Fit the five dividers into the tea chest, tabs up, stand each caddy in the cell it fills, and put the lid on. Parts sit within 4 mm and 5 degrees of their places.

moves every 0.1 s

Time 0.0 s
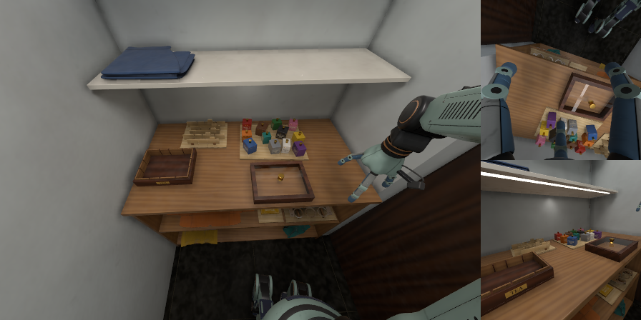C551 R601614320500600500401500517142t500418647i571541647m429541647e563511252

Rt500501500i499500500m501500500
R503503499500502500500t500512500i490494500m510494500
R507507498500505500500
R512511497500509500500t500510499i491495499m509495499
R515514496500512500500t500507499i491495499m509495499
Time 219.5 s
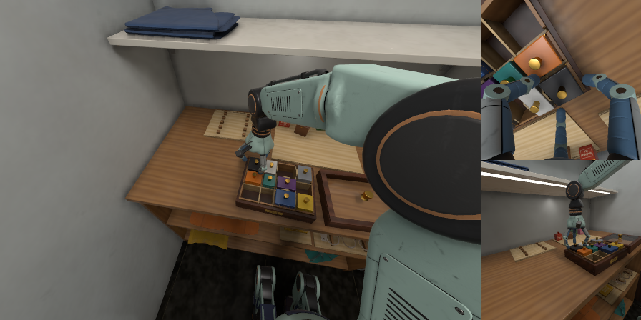C551 R519620346500600500479500598083t500450646i543525647m458524646e544522270

Rt500489500i507504500
Rt500499500
Rt500504501m499500500
R500494500
R500483500
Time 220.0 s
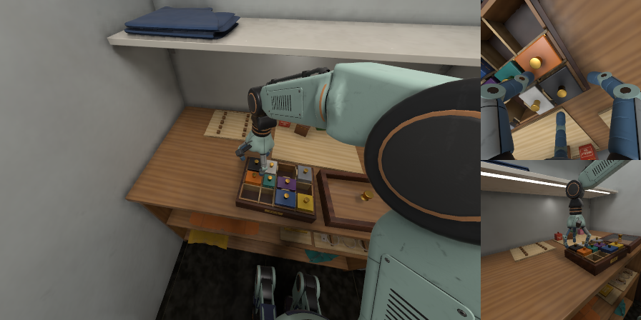C551 R519619346500600500479500598093t500446646i547527647m453527646e544521270

R506478506502500499500
R516480516504499497500
R527486526506498495500
R534493534507497494500
R537499538508497494500
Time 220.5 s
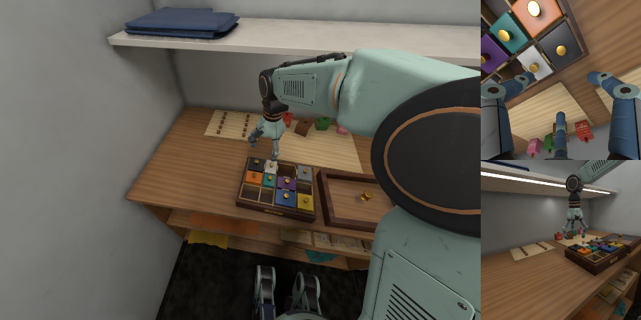C551 R532611358507599509475493597093t500446646i547527647m453527646e546522271

R539501539509497493500
R539500539509497492500
R539500538509497492500
R539500539509496493500
R539501539509496493500
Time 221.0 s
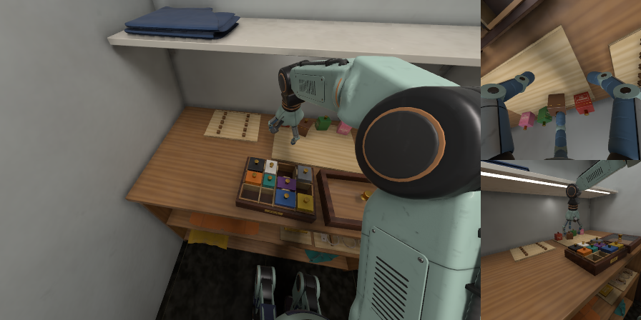C551 R554611379518595525467482593093t500446646i547527647m453527646e550528279

R539501539508497492500
R538500539508497492500
R537500538509497492500
R536501537509497492500
R532501533507497493500
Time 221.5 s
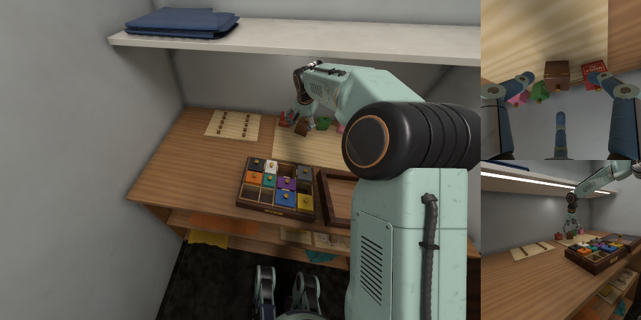C551 R574611400529587539459475588093t500446646i547527647m453527646e554538289

R526501527506498494500
R520500521505499496500
R514500514504499497500
R509500508
hold
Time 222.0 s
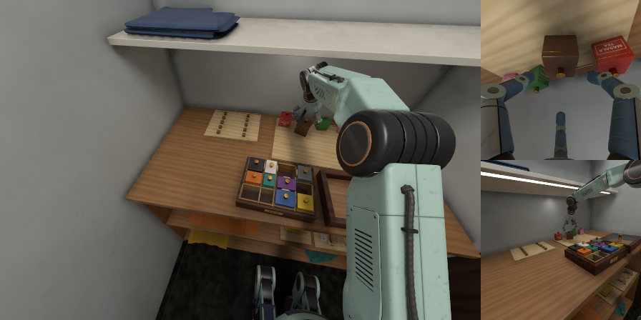C551 R583611408533583544456472585093t500446646i547527647m453527646e557544294

R500500501
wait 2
R500501500t500501500i499499500m502499500
R501508501500499500500t500502500i497498500m504498500
R503517502t500508500i489494500m511494500
R504521504t500503500i495497500m505497500
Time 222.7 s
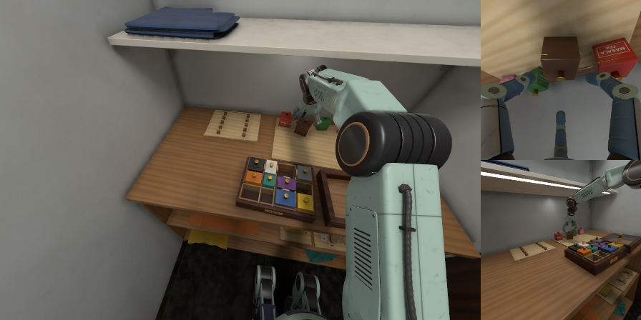C551 R583615409533583545455472585085t500448647i543525647m457525646e558546295

R504521506i501500500m499501500
R503517506t500498500
R503514504
R502507502
hold
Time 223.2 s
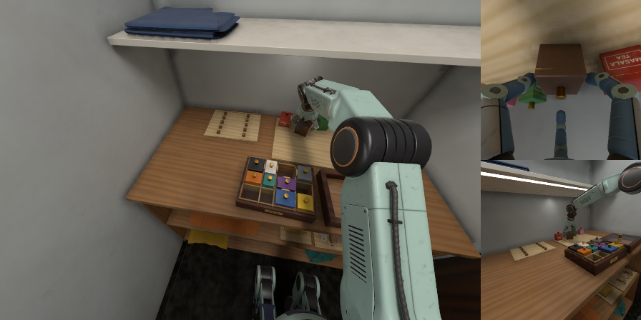C551 R585623411533583545455472585085t500449647i544525647m456525646e558551298

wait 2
Rt500513500i491495500
hold
Ri491495500
Rt500508500i491495500
Rt500511499i491494499
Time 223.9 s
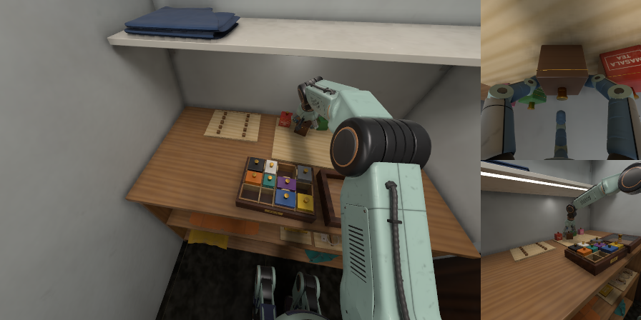C551 R585623411533583545455472585074t500459647i538523647m456526646e558551298

Rt500513498
Rt500514497
Rt500514496
Rt500512496
hold
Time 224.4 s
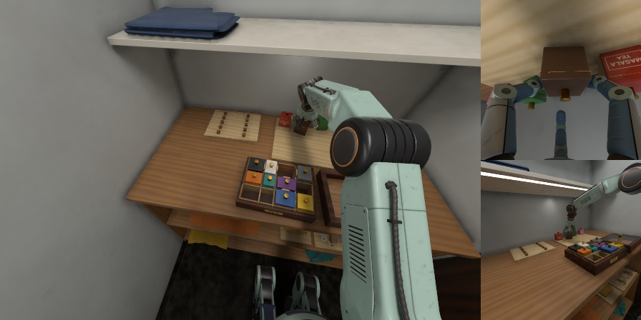C551 R585623411533583545455472585072t500465646i538527647m456526646e558551298

hold
R498497495
R495494489
R491494480
R487497472
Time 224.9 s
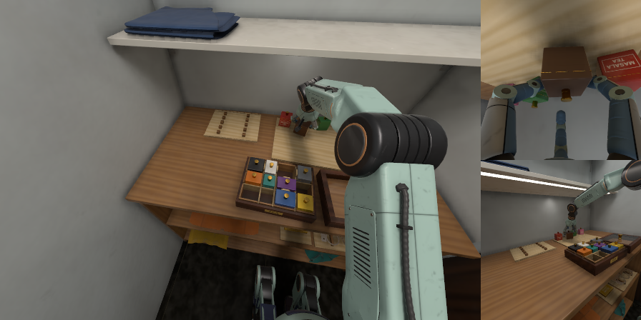C551 R583621406533583545455472585072t500466646i539528647m456526646e558545294

R482499463
R479500456
R479499455
R480500458
R483500464
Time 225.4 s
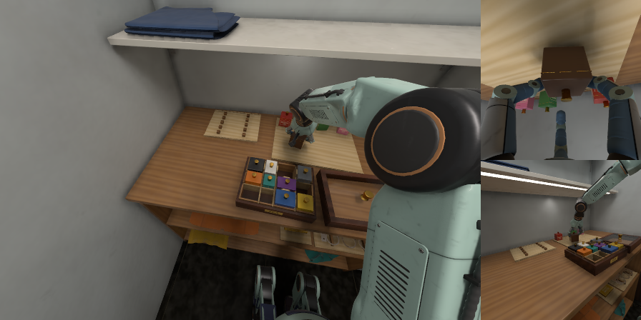C551 R573621387533583546455471585072t500466646i539528647m456526646e554528279

R487500471499500500500
R491501479
R493502486
R496504493
R498505497
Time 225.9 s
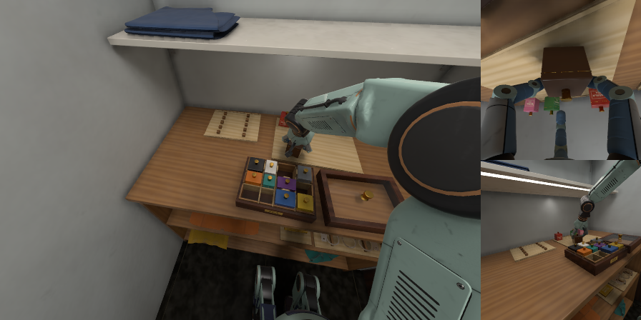C551 R567622374533583545455472585072t500466646i539528647m456526646e553523272

hold
R500501499
hold
hold
Rt500497500i493492499
Rt500499500i498497500
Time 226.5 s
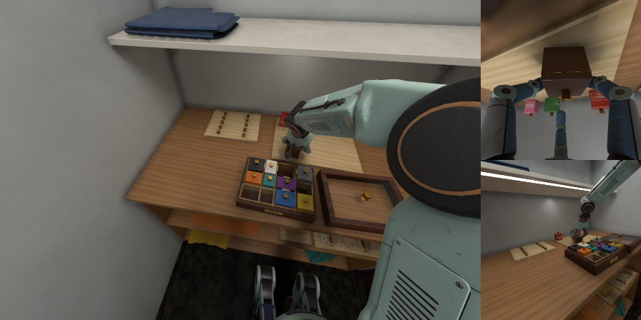C551 R567623374533583545455472585073t500465646i538528647m456526646e552523273

Ri501501500m499501500
Rt500501500i504503500m497502500
Rt500498500i506504500m495503500
Rt500487500i508501500m497501500
Rt500488500i504498499m501499500
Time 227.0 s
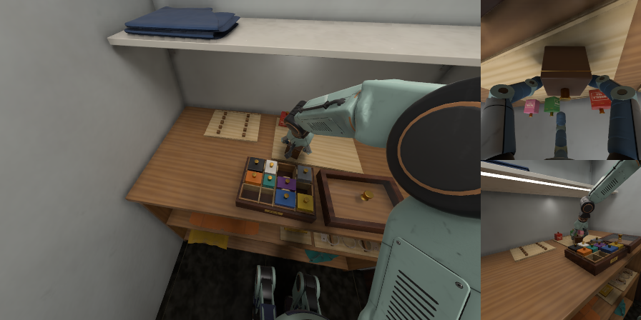C551 R567623374533583545455472585081t500461646i542530648m453528646e552523273

Rt500492500i499495499m505497500
R500499500
R500493499i498497500
R499486498
R498480498
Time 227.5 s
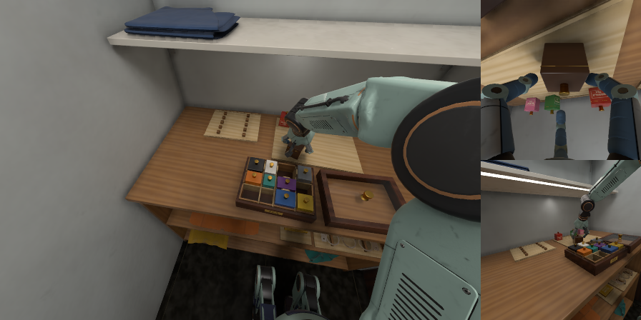C551 R567620373533583545455472585083t500451647i543525647m457525646e553522271

R498480498
R499487499
hold
hold
R500500500
Rt500506500i495497500m505497500
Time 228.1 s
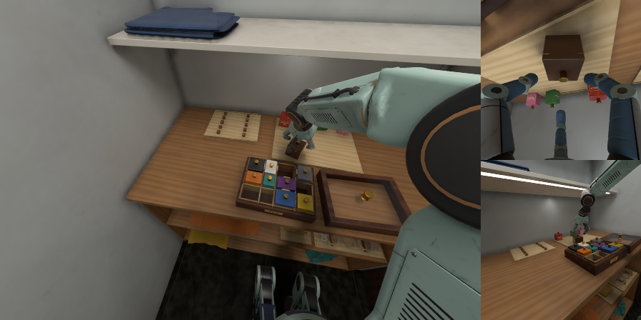C551 R566614373533583545455472585083t500451647i542525647m457525646e553520268

R501500499498499501500t500512500i490494500m510494500
R500500499495499503500t500512500i490494500m510494500
R500500500492498506500t500512500i490494500m510494500
R500500500490498508500t500512500i489494500m510494500
R500501499489497509500t500512500i489494500m510494500
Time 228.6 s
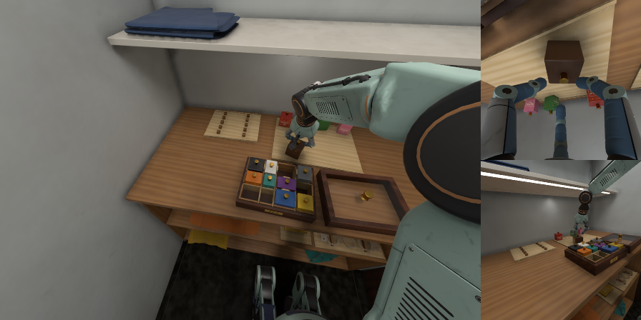C551 R566614372525590536455478586051t500468647i529517647m470517646e554521270

R499500499488497510500i490494500m510494500
R499500500488497510500t500505500i495497500m504498500
R499500500489497509500t500503500i496497500m504498500
R500500500491497508500t500503499i496497498m503498499
R500500499492497507500t500508497i490494495m510494496
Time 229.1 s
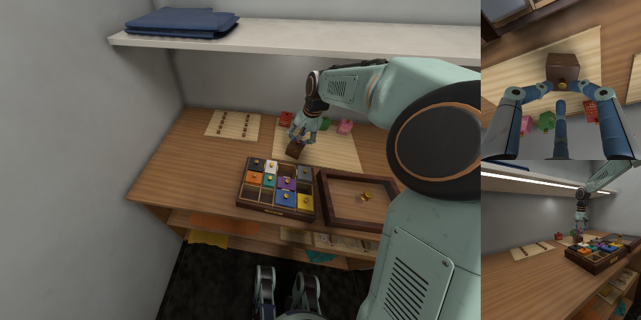C551 R565615371509598520453487587031t500477647i520512647m478512647e557526277

R500501499494498505500t500502499i497498499m503499499
R500501500496499503500t500505499i494497498m506497498
Rt500496502i505503503m497502503
Rm497502502
Ri505503502
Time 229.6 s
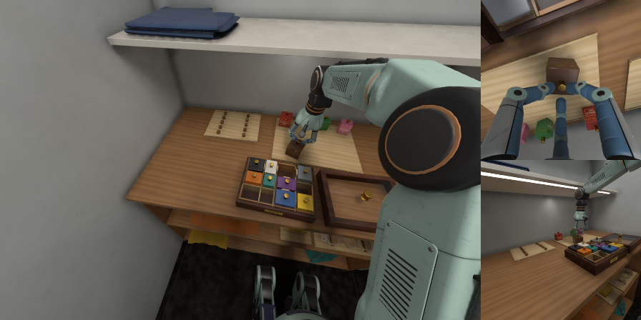C551 R565615371502599512452490587024t500479646i517510646m483510646e558529280

hold
Rm499500500
hold
hold
R500503502498500500500t500505500i496497500m504498500
R499507504496500501500
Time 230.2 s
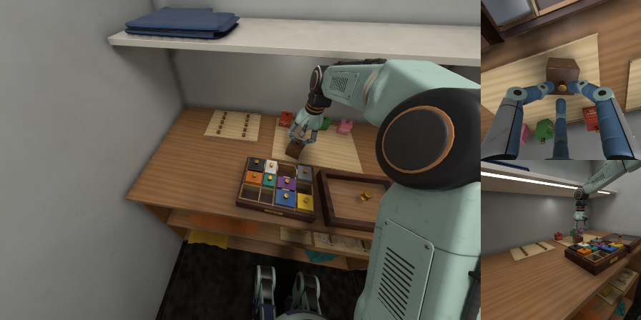C551 R565616372502599510452492587024t500480647i517510647m482510647e558529281

R499511505494500501500t500505500i495497500m504498500
R500511503493500501500t500505500i495498500m504497500
R500509501494500501500t500505500i495498500m504497500
R500507501496500500500t500505500i495497500m504497500
R500504500498500500500t500500499i500500499m505498500
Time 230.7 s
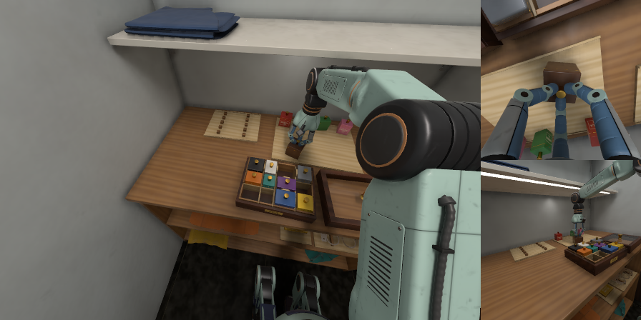C551 R565620372500600501452500588012t500487647i512507647m487507647e558536287

Rt500503498i495497497m504498498
Rt500508496i491495495m508495495
R500500499t500512495i486492492m512493492
R499494495502500500500t500508497i490494495m508495495
R499488489505500499500i491494495
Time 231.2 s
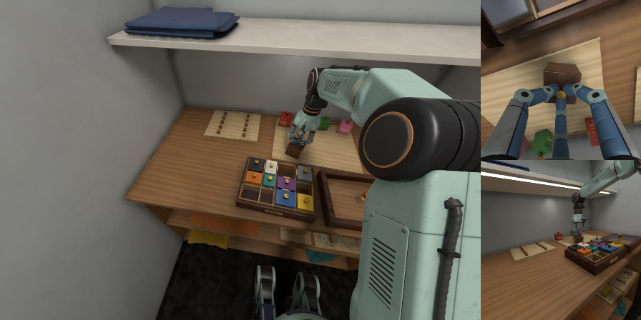C551 R565619371500600503452498588008t500488646i510507646m489506646e558535286

R498480480507500499500m508495495
R496473475506501499500
R494468474503504500500t500508496i490493494m510494494
R493468477499509501500t500509495i488492493m511493493
R493478482498514502500t500510495m512493493
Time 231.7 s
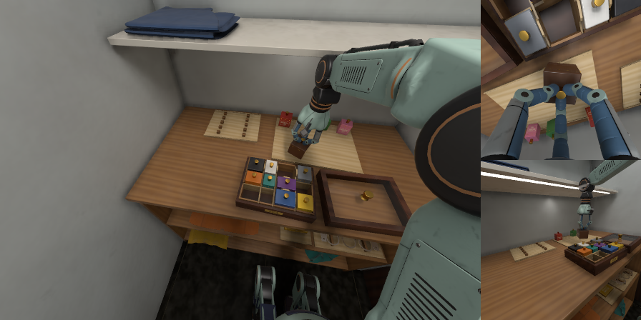C551 R562604359501600509460493592008t500488646i510507646m489506646e557521270

R492490486498517502500
R491497488498519502500
R491497488498520501500
R491498488498519501500
R491498488499519502500
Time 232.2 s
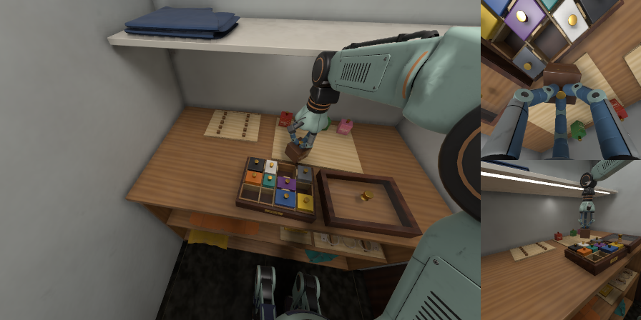C551 R557602352501600505495495600008t500488646i510507646m489506646e555518265

R492498488499519502500
R492498488498519501500
R492497489498519501500
R491498489498519501500
R491498488498519501500
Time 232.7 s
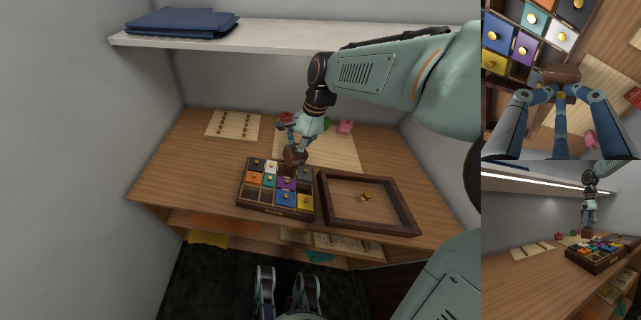C551 R552602346501600502531498595008t500488646i510507646m489506646e555516261

R491498488499519501500
R492497489499518501500
R493498490498518500500
R493501491499515500500
R494503493499512500500
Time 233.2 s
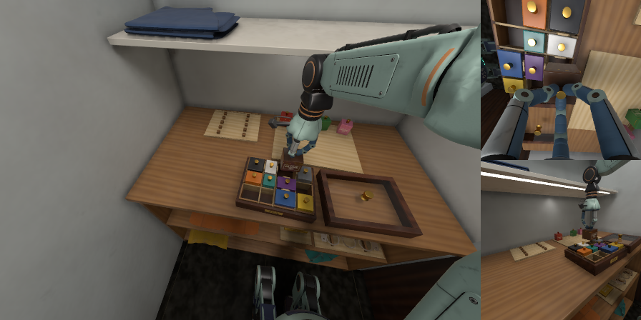C551 R548601340500600500559499581008t500488646i510507646m489506646e554514257

R497506495499508501500
R499509498
R500508499500501500500
hold
R499501500
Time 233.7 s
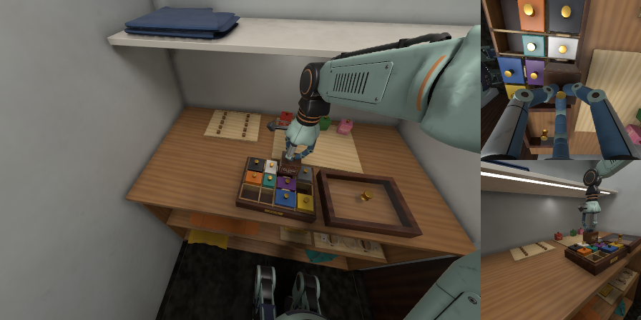C551 R547604339500600500563500577008t500488646i510507646m489506646e554514257

Ri489491493
hold
hold
hold
R500500500
R498502500500499499500
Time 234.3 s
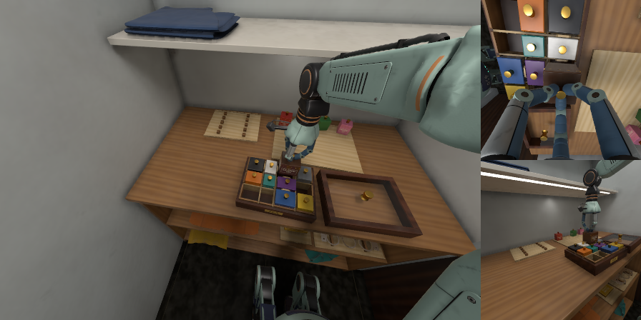C551 R547605339500600500563500577008t500488646i510506646m489506646e554514257

R498504500
R498504500
R500505500
R500505499
R500505498
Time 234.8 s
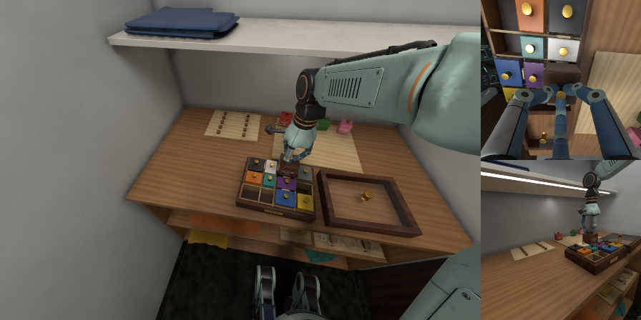C551 R547608339501600500563500578008t500488646i510506646m489506646e553514258

R500505499
R500505500
R500505500
R500505500
R500505500
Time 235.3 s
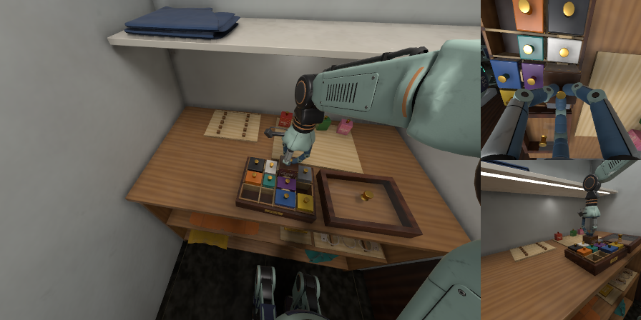C551 R547610339501600500563500578008t500488646i510506646m489506646e553515258

R500505500
R500505500
R500505500m511492493
R500505500
R500505500
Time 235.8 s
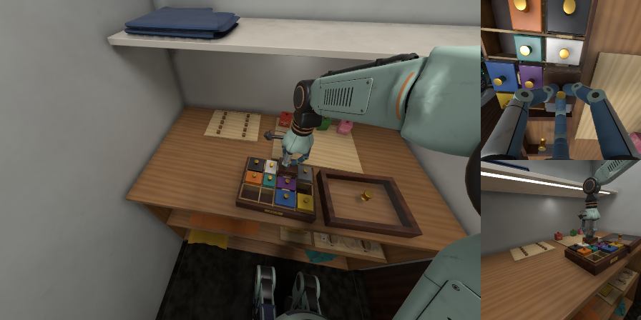C551 R547613339501600500563500578008t500488646i510506646m489506646e553515260

R500505500
R500505500
R500505500
R500505500
R500505500
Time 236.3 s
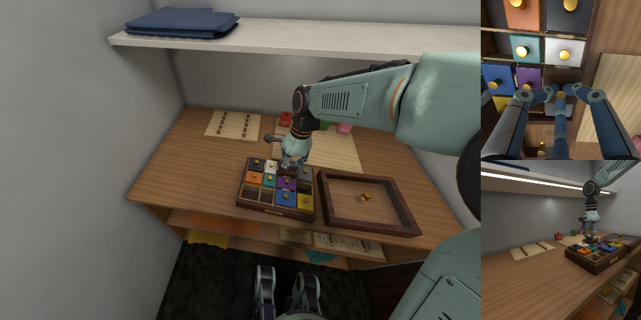C551 R547616339501600500563500578008t500488646i510506646m489506646e553516261

R500505500
R500505500
R500505500
R500505500
R500505500
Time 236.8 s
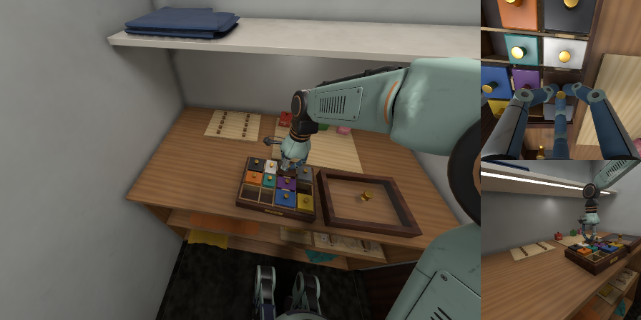C551 R547619339501600500563500578008t500488646i510506646m489506646e553516262

R500505500
R500505500
hold
R500500500
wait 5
Rt500509495i490491493
R499500500t500504498i495496497m505496497
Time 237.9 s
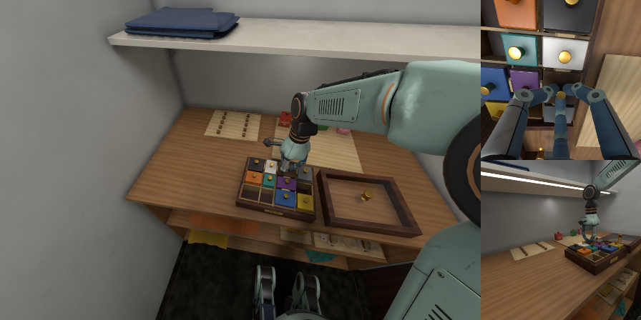C551 R547620339501600500563500578008t500488646i510506646m489506646e553517262

Rt500499500i500501500m499500500
Rt500498500i502501500m498501500
Rt500496500i504502500m496502500
R500500500t500488500i511506500m490506500
Rt500475500i522512500m477514500
Rt500468500i528516500m470518499
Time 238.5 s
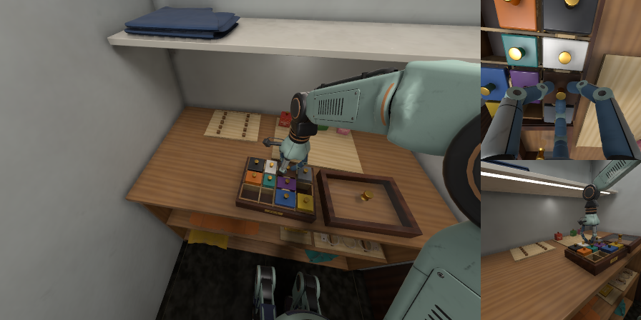C551 R547620339501600500563500578034t500475646i521512646m478512646e553517262

Rt500473500i525514500m475515500
Ri519511500m486508500
hold
Ri503502500m496502500
hold
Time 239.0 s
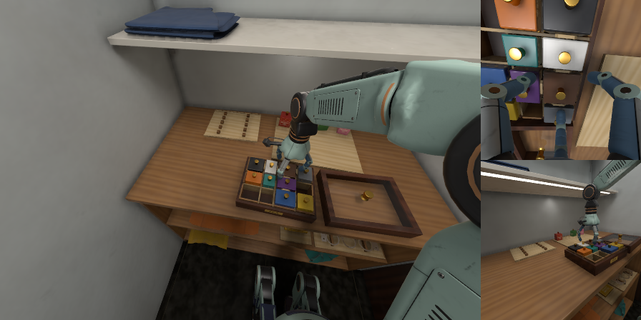C551 R547620339501600500563500578089t500448646i547527647m457525646e553517262

R500494500i498499500m496502500
R500485500
R502480507502502500500
R504481520505505499500m500500501
R506486534508508498500m501499500
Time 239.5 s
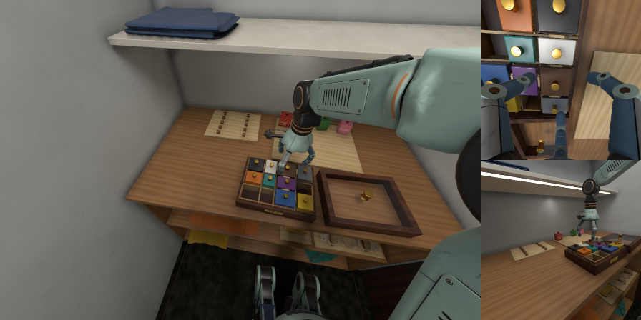C551 R547613343502600503565497576090t500448646i546527647m453527647e553516261

R507494544510511498500
R508499549512512498500
R509500551513512498500
R509500551513512499500
R509500551513512499500
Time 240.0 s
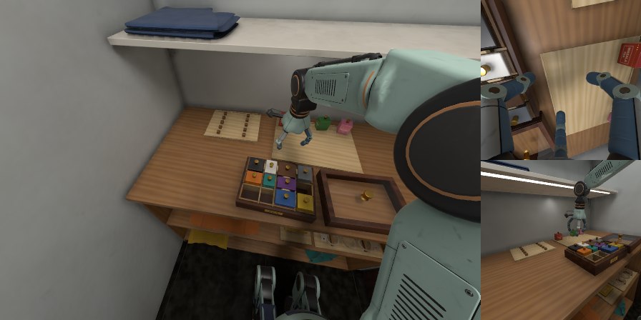C551 R552611366507598520578482560089t500448646i546527647m454526646e553523272

R510501552514512500500
R509501552514512501500
R509500551514512501500
R509500552515511501500
R509501550514510501500
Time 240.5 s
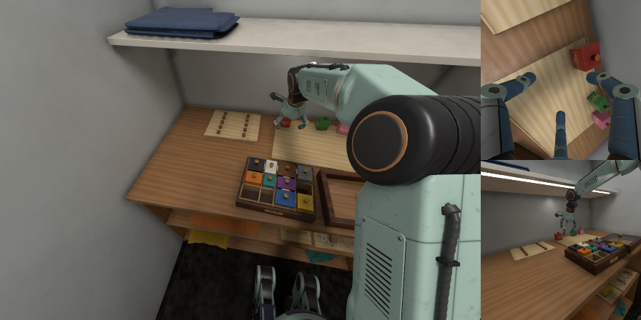C551 R558611397514589542590470533089t500448646i546527647m454526646e552534286

R508501547513510502500
R507501542512509502500
R506500535511507502500
R505500526509505502500
R504500518506503501500
